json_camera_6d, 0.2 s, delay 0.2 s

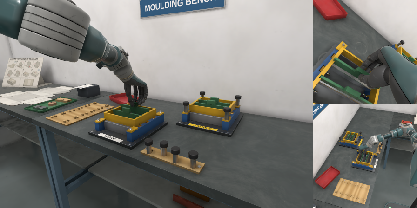R -97 -6 804, 1 94 33, 51 -29 81, 6, tips 15 37 125, 22 58 126, 3 58 125, -12 53 121, -28 56 109. Base. Camera 347, -3 -95 -30
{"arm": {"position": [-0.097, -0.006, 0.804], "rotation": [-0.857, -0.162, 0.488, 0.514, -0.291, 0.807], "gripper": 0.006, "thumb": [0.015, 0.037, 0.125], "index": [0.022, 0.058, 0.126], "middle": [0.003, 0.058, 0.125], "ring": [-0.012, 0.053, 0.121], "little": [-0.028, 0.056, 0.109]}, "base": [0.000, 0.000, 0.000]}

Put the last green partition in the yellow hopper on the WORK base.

{"arm": {"position": [-0.096, 0.006, 0.807], "rotation": [-0.857, -0.161, 0.489, 0.514, -0.292, 0.806], "gripper": 0.000, "thumb": [0.014, 0.053, 0.119], "index": [0.020, 0.050, 0.122], "middle": [0.004, 0.050, 0.121], "ring": [-0.013, 0.053, 0.121], "little": [-0.027, 0.056, 0.109]}, "base": [0.000, 0.000, 0.000]}
